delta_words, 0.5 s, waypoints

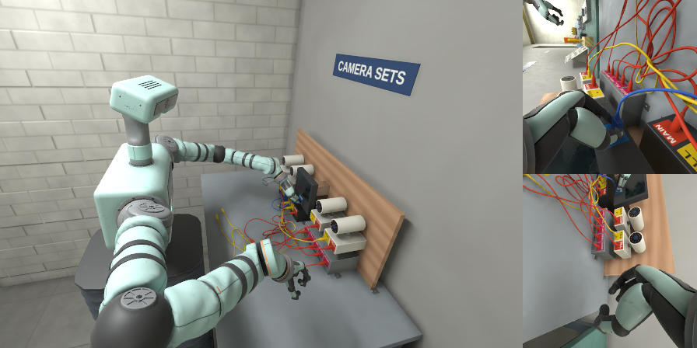R 139 585 417, 40 87 -28, 57 0 82, 11, tips 14 22 91, 15 56 92, 5 36 62. L 198 641 925, 66 73 18, -25 -1 97, 4, tips 16 -29 103, 13 -54 105, 6 -38 52. Base. Camera 779, 2 48 87, 100 -5 0

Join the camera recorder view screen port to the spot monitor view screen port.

R right 3 down 1 away 2 tipaway 0 close 1t501501500i500500500m500501499 L up 1 tipaway 0 open 3t501502500i500497500m500500500 B499500500
